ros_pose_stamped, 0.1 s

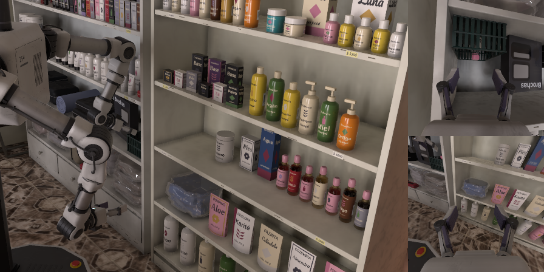R 384 24 632, 43 89 -15, 89 -41 19, 76. L 304 627 687, 49 69 -53, -81 58 0, 70. Camera 756 -1383 1508, -4 92 -38, 100 6 4
right_pose: {position: {x: 0.3839, y: 0.0242, z: 0.6322}, orientation: {x: -0.603, y: -0.462, z: -0.583, w: 0.290}}
right_gripper: {position: 0.0760}
left_pose: {position: {x: 0.3042, y: 0.6269, z: 0.6872}, orientation: {x: -0.399, y: 0.780, z: 0.221, w: 0.429}}
left_gripper: {position: 0.0702}

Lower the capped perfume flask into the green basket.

right_pose: {position: {x: 0.3839, y: 0.0243, z: 0.6322}, orientation: {x: -0.603, y: -0.462, z: -0.583, w: 0.290}}
left_pose: {position: {x: 0.3023, y: 0.6242, z: 0.6875}, orientation: {x: -0.398, y: 0.779, z: 0.222, w: 0.430}}
